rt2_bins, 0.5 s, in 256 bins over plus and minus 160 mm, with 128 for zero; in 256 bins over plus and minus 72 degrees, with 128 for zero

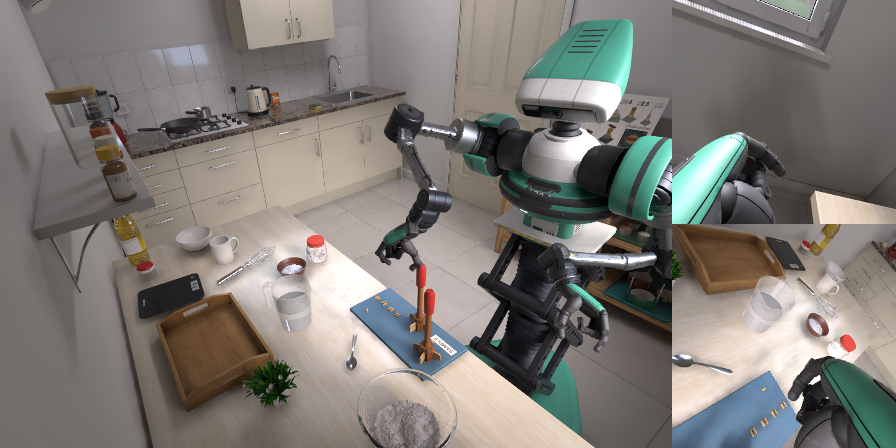R 497 -146 248, -5 11 -99, 37 -92 -12, 34, tips 15 11 115, 16 77 109, 6 44 74, -10 40 66, -21 39 59. L 296 239 141, 79 22 -57, 27 -96 -1, 38, tips 15 -10 124, 15 -83 125, 6 -43 74, -10 -40 66, -21 -39 60. Base. Camera 1086 430 855, -49 -72 -49, -79 60 -8

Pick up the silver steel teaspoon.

0 181 97 64 135 124 148 223 129 138 126 129 120 127 128 128 128 128 128 128 128 128 128 128 128 128 128 128 128 155 128 128 128 128 128 128 128 128 128 128 128 128 128 128 128 128 128 128
